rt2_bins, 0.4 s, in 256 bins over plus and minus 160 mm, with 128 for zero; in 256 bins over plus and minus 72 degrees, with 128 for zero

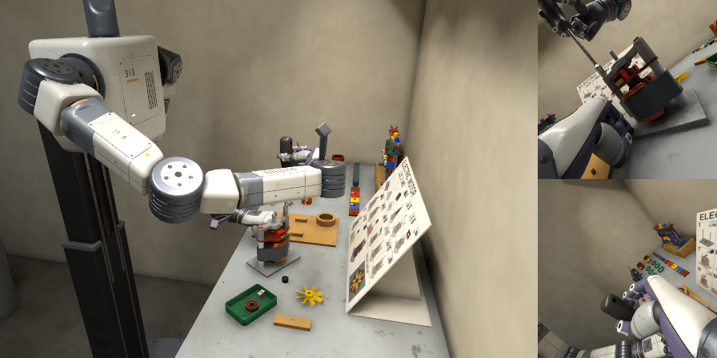R 494 68 318, -88 45 -12, 46 88 -8, 26, tips 16 23 125, 24 63 126, 6 64 126, -10 43 56, -22 41 51. L 465 91 18, 63 -11 -77, -76 13 -64, 0, tips 21 -44 80, 17 -48 125, 6 -44 74, -10 -41 66, -22 -39 60. Base. Camera 668 -846 644, -22 89 -39, 97 24 -1

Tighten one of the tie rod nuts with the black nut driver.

0 129 126 127 128 128 118 227 128 128 128 128 128 128 128 128 128 128 128 128 128 128 128 128 128 128 128 128 128 255 128 128 128 128 128 128 128 128 128 128 128 128 128 128 128 128 128 128
